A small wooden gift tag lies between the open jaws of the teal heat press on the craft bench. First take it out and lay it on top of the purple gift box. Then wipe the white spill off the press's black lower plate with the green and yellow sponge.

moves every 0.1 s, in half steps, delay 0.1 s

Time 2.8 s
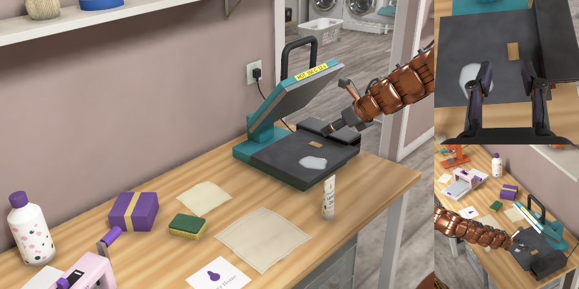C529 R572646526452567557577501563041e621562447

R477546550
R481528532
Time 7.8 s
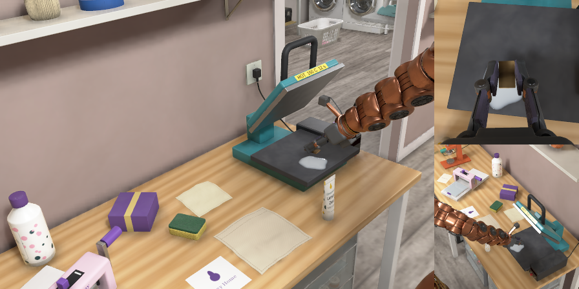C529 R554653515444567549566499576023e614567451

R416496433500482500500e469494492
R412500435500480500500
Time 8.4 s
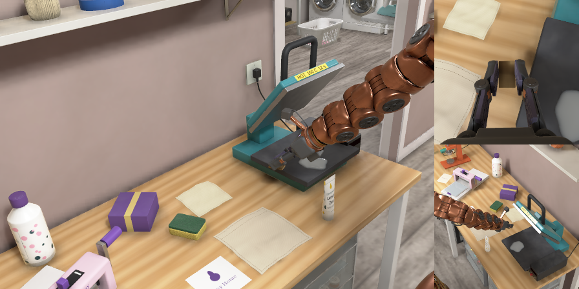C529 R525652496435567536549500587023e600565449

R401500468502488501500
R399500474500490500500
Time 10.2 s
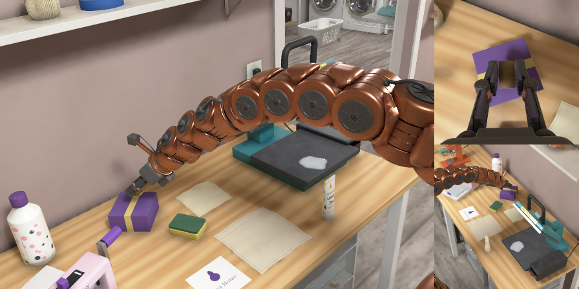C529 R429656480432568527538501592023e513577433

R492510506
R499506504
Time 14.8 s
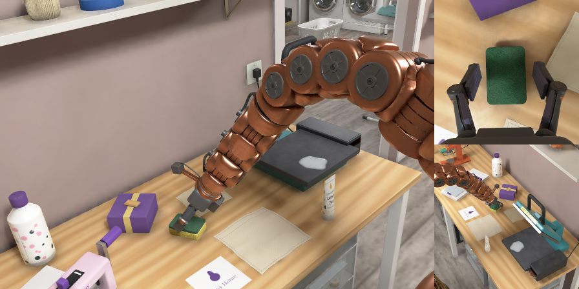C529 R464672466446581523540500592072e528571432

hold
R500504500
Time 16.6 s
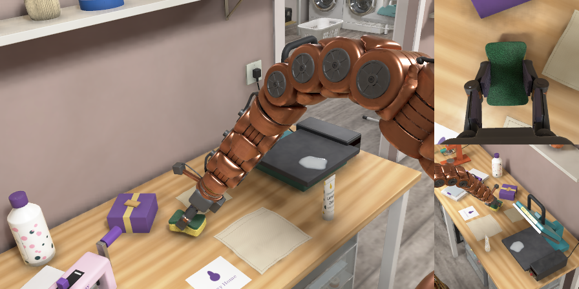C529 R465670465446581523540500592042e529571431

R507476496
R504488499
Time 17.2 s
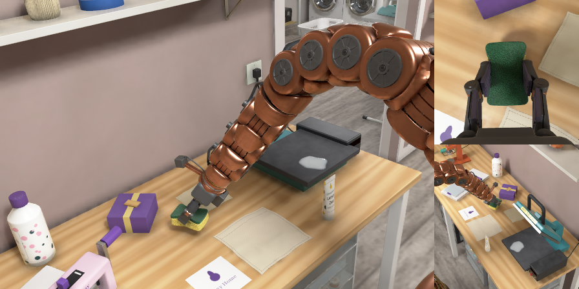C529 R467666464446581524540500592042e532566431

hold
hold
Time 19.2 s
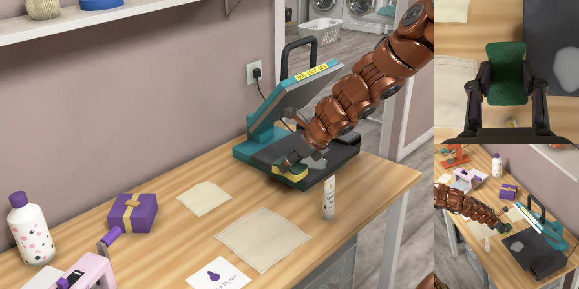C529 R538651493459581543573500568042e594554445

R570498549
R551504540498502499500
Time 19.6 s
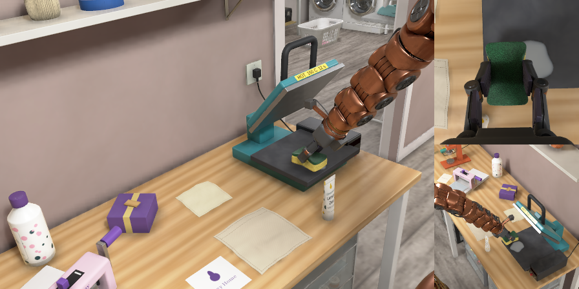C529 R552652503462581544576500565042e599551448

R508510510
hold
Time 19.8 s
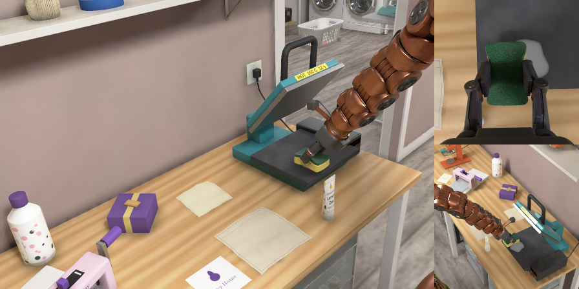C529 R553653505461581544576501566042e600553450

hold
hold
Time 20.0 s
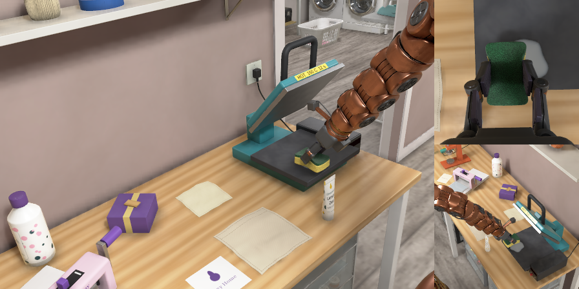C529 R553653505462581544576500565042e600553450

hold
hold
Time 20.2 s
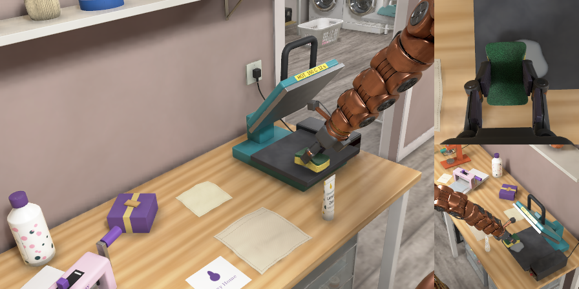C529 R553653505462581544576500565042e600553450

hold
R498498499
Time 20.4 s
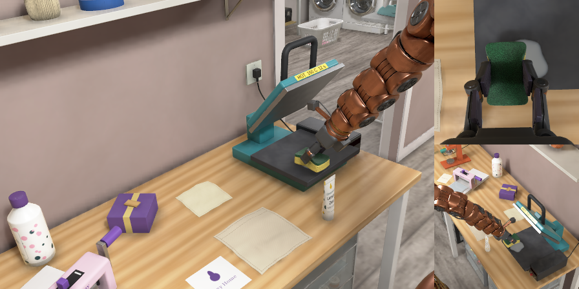C529 R553653505462581544576500565042e600553450

hold
hold
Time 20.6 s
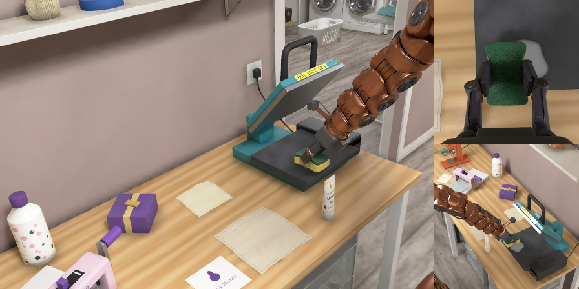C529 R553653505462581544576500565042e600553450

hold
R497512503
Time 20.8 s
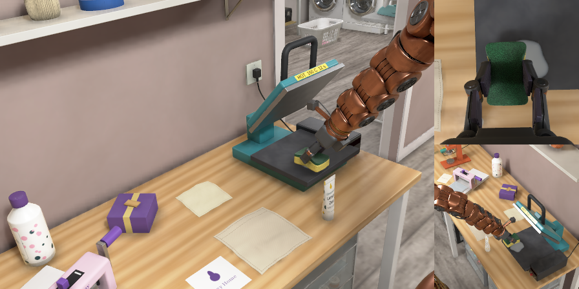C529 R553653505462581544576500565042e600553450

R496524509
R502528515
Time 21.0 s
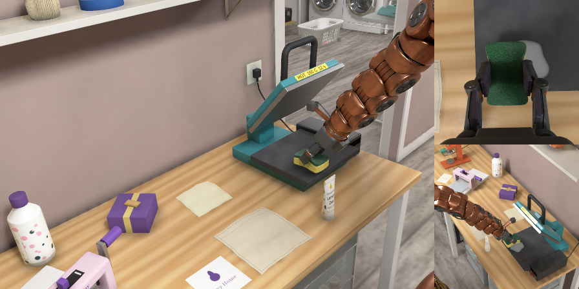C529 R553655505461581544576500565042e600554450

R512522518
R524514525
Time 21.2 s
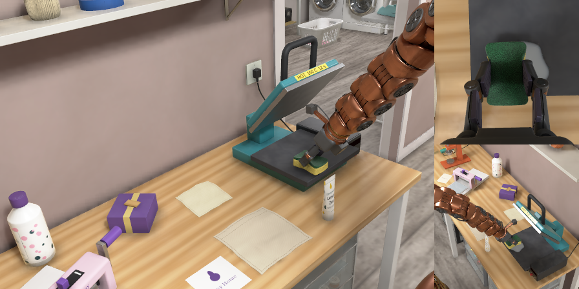C529 R553658507462581544576500565042e599557452

R536504534
R546500539
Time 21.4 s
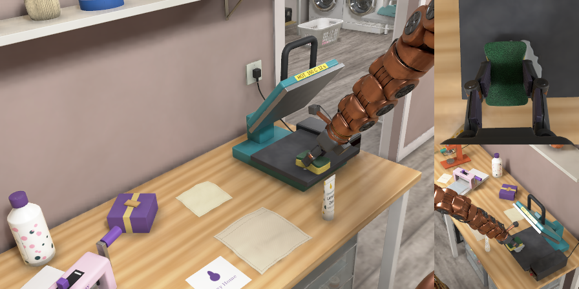C529 R556659510462581544576500565043e600558454

R545500541
R529500539
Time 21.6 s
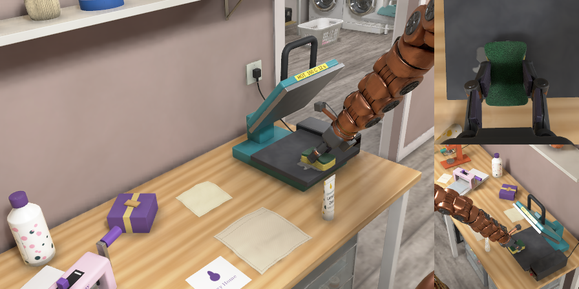C529 R561659515462581544576500565043e601558456

R508502533
R486502515
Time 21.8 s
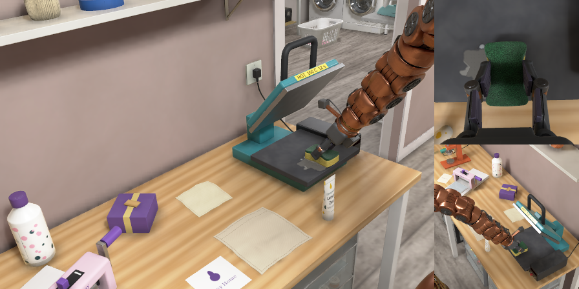C529 R563659518462581544576500566043e602558458

R467500493
R455498476
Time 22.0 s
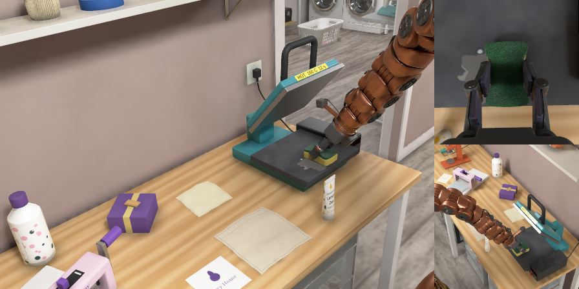C529 R562659519462581544576500565043e600559459

R453498465
R456500462
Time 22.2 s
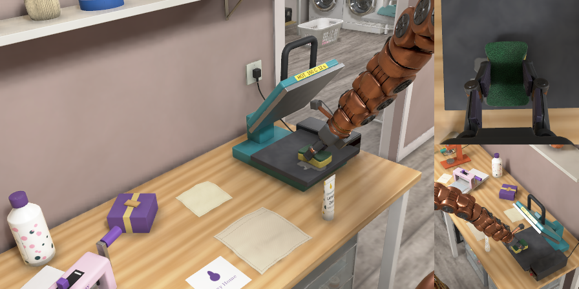C529 R557659516462581544576500565043e597558458

R459500460500500500500
R478490465
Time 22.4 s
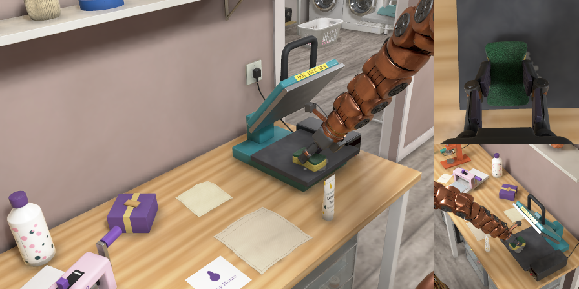C529 R552659512462581544576500565043e596558456

R497476472
R511472480
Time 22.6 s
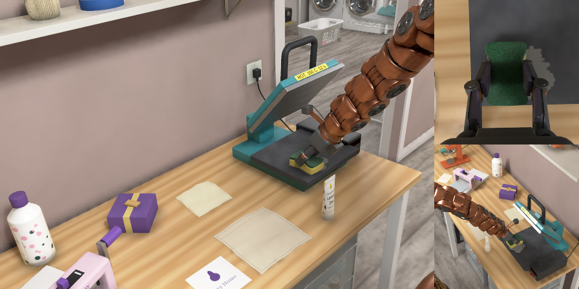C529 R550657508462581545576500565042e596558453

R515478483
R509488490
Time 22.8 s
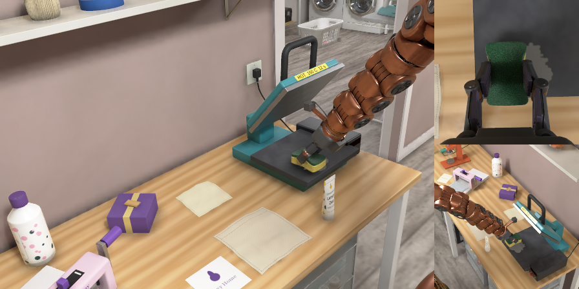C529 R552654506462581545576500565042e598555451

hold
hold
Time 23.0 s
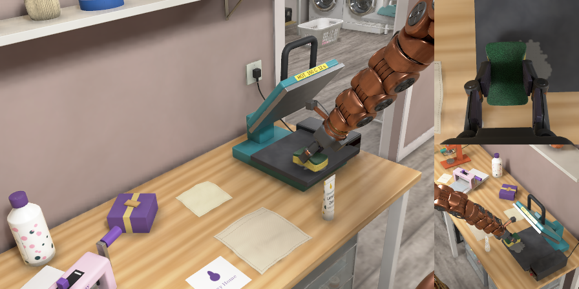C529 R552653505462581545576500565042e599553450

hold
hold
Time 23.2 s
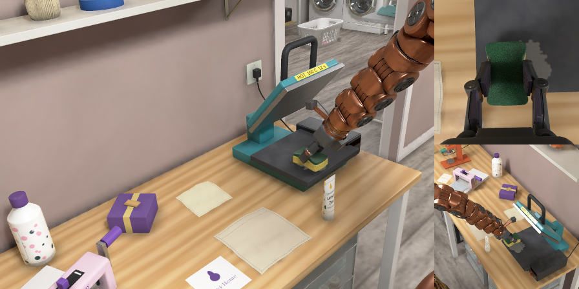C529 R552653506462581544576500565042e599553450

hold
R502500501
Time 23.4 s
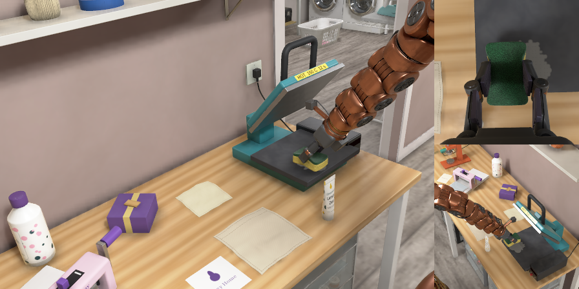C529 R552653506462581544576500565042e599553450

hold
R502500501
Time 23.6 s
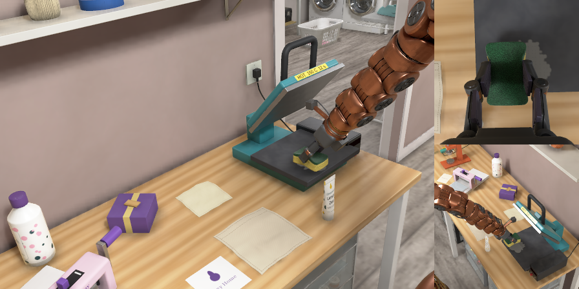C529 R553653506462581544576500565042e599553450

hold
hold
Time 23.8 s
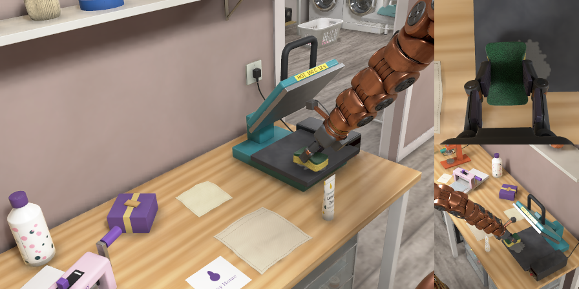C529 R553653506462581544576500565042e599553450

hold
R494492490
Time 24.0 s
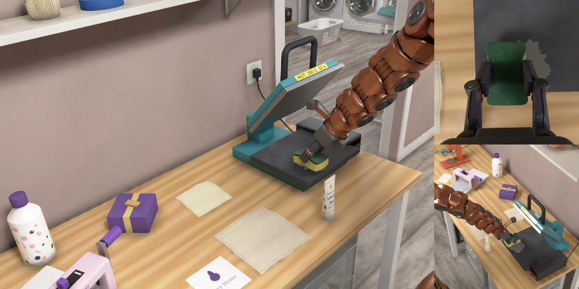C529 R553653506462581544576500565042e599553450

R487484480
R467486467500498500500
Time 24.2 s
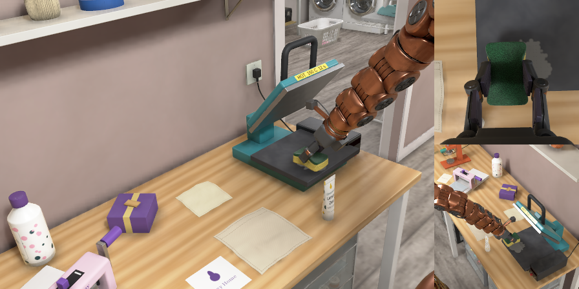C529 R552652504462581545576500565042e599553450

R446496455500494500500
R424504445500490500500
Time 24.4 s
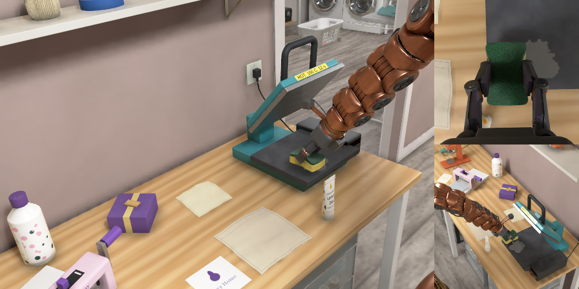C529 R548651500461581544575500566042e599551448

R410508441500486500500
R401510443498482499500
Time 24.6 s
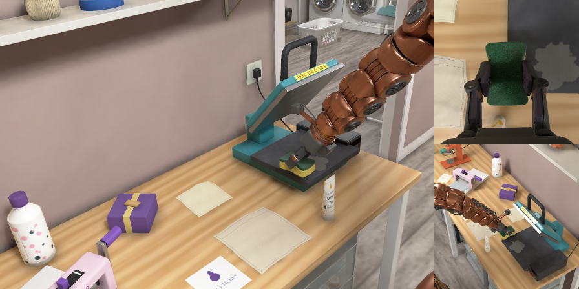C529 R539651494459581543572500569042e596553446

R400508449500480500500
R396508454499480502500
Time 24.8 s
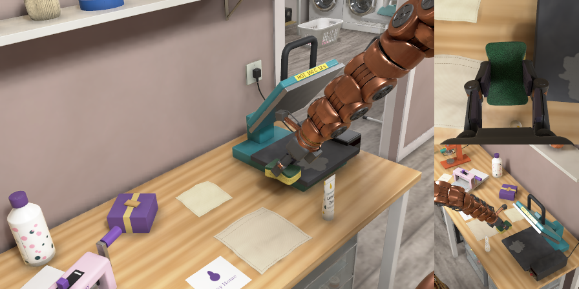C529 R528652489457581539567500574042e589554445

R395510458499478502500
R395512460500478500500
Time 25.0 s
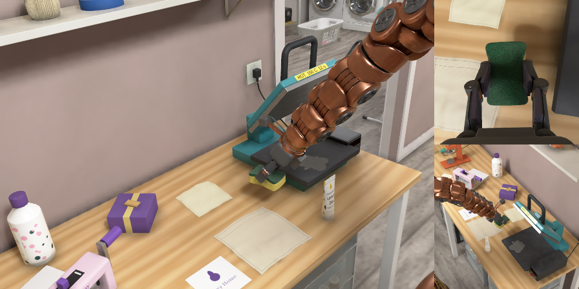C529 R516653484454581536561500579042e581554444

R397510460500480500500
R396508462502480501500
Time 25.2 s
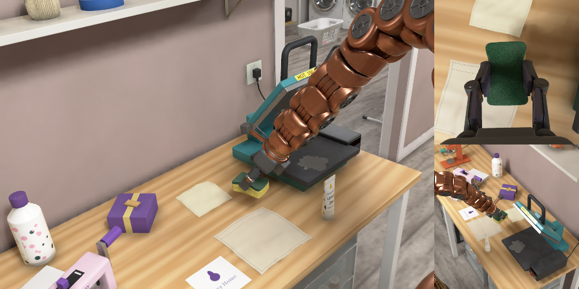C529 R505655479451581532555500584042e570555443

R394512462501480502500
R396520462499482502500
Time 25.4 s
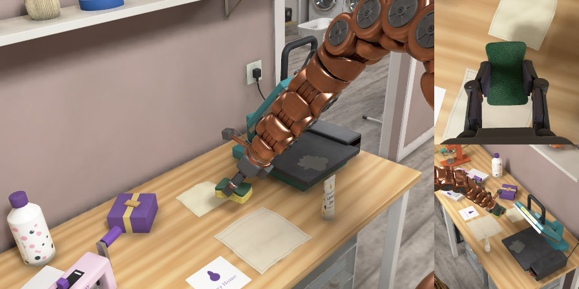C529 R493656475449581528548500588042e558555440

R399524467499486502500
R401530466501492502500
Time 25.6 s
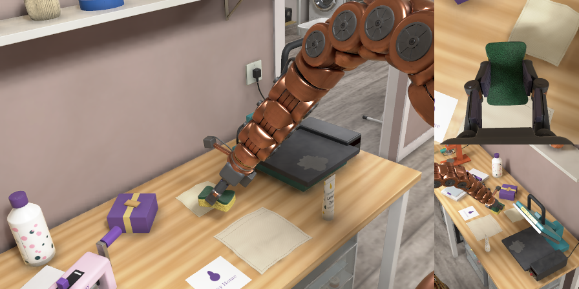C529 R482658471448581525543500590042e547557438

R411540470501496502500
R436546485
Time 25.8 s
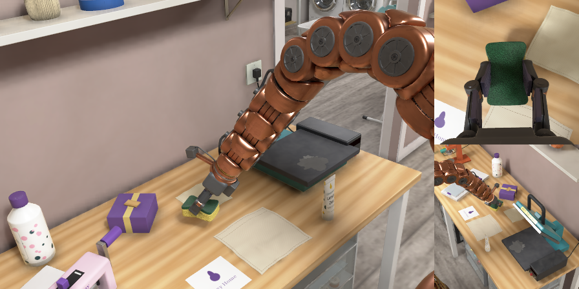C529 R471663467447581523540500592042e537561434

R464554495
R483544502
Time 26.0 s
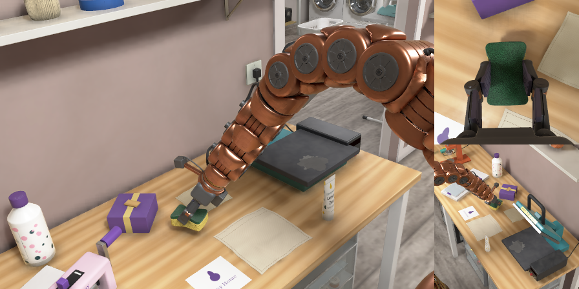C529 R466669465447581523540500592042e530566432

R495530505
R501516504
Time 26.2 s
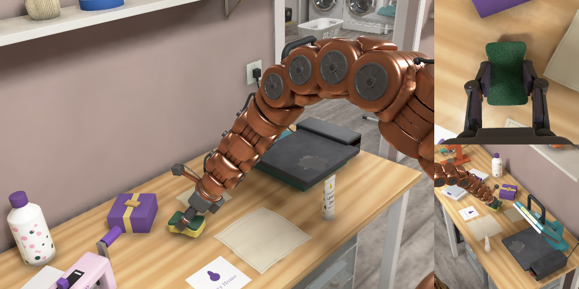C529 R464673465446581523540500592042e527572432

hold
hold
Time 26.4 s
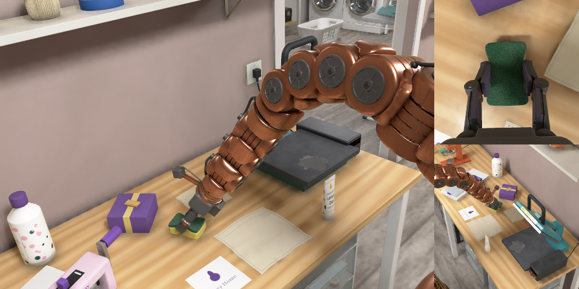C529 R464674465446581523540500592042e528574432

hold
R500500500500500500529
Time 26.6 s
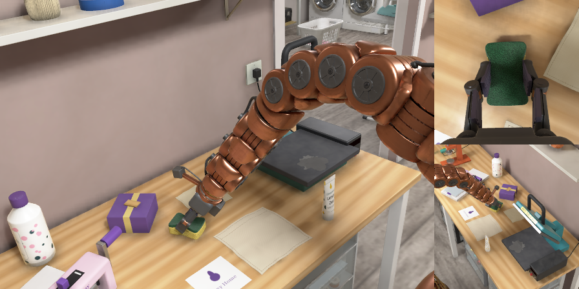C529 R464674466446581523540500592042e528574432

hold
hold
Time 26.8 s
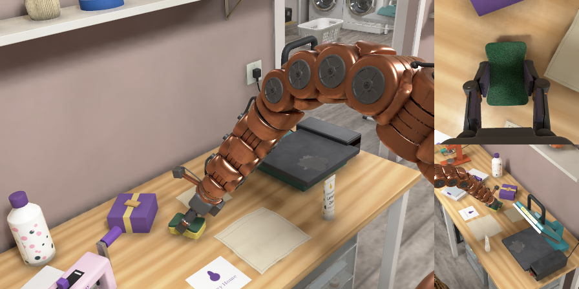C529 R464674465446581523540500592048e528574432

hold
hold
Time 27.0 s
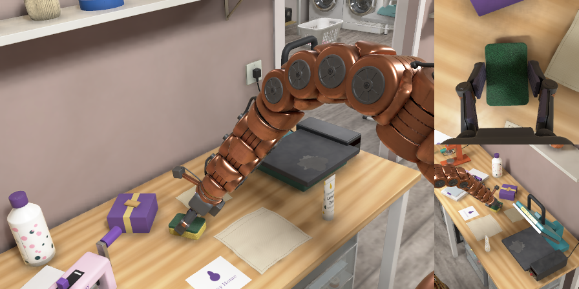C529 R464674465446581523540500592062e528574432

hold
hold
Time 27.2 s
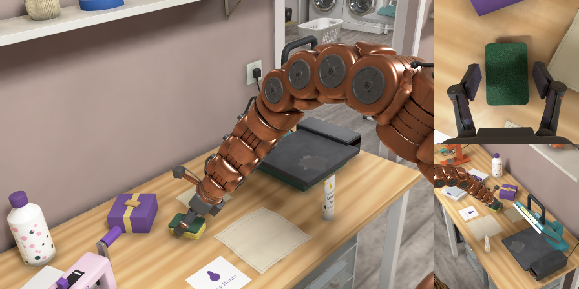C529 R464674465446581523540500592071e528574432

R500488500
R502474501
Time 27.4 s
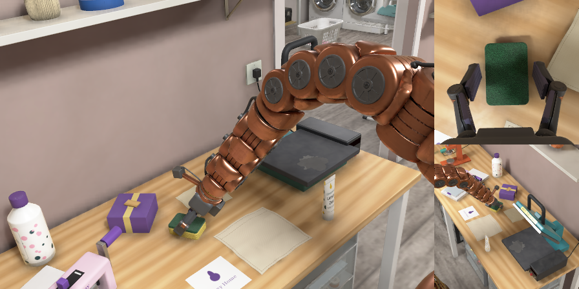C529 R464674465446581523540500592072e528574432

R505450497
R512434493
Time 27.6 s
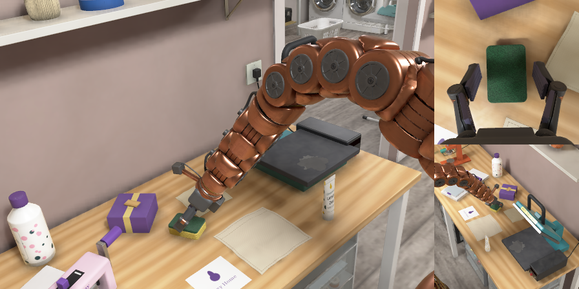C529 R464670465446581523540500592072e528571432

R531426483
R550428474
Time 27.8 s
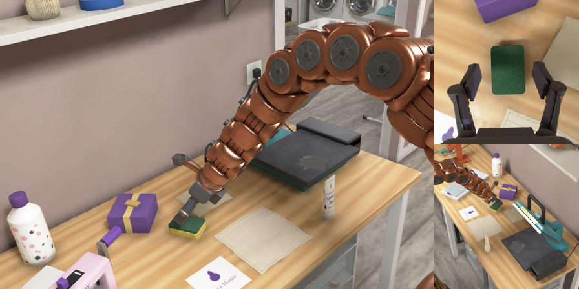C529 R466662464446581524540500592072e530565431

R559438464
R557448465
